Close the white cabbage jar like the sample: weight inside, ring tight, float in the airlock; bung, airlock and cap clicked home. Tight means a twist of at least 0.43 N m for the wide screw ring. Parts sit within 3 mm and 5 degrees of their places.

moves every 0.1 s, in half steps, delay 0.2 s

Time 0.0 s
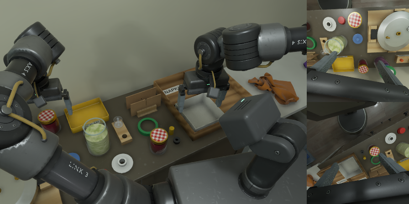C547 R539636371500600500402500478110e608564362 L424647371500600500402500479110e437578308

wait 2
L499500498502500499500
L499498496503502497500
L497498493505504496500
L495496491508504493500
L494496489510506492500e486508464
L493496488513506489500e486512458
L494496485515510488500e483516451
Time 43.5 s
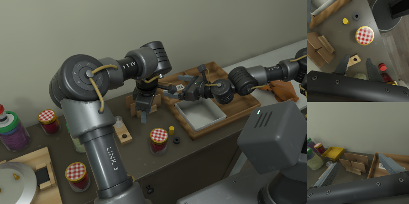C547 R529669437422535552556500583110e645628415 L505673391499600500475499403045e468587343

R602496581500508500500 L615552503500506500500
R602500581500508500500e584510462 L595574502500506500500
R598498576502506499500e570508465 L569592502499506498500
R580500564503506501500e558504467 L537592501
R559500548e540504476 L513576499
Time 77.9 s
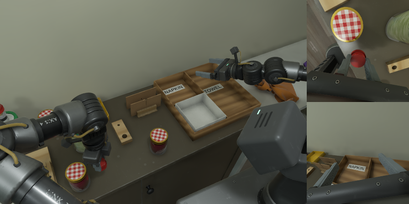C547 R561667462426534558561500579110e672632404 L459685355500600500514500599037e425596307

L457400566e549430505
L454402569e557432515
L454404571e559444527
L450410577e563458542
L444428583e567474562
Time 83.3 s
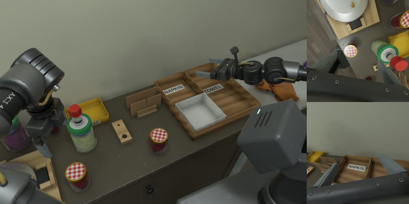C547 R561668463426534558561500579110e672632404 L430656349500600501514499599110e426583284

hold
hold
hold
hold
hold
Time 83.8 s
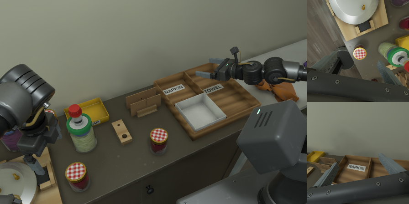C547 R561668463426534558561500579110e672632404 L430657342500600500514500599110e425584280

hold
hold
hold
hold
hold
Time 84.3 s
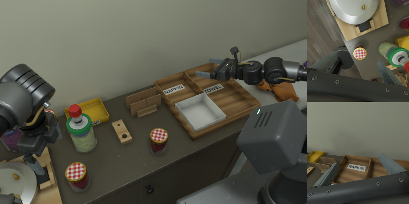C547 R560667462426534558561500579110e672632404 L429657342500600500514500599110e425584280

hold
hold
hold
hold
hold
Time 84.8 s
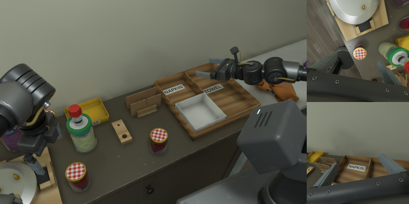C547 R560667462426534558561500579110e672632404 L429657342500600500514500599110e425584280

hold
hold
hold
hold
hold
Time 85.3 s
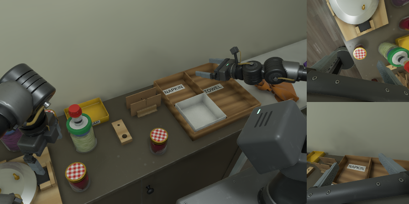C547 R561668463426534558561500579110e672632404 L430657342500600500514500599110e425584280

done
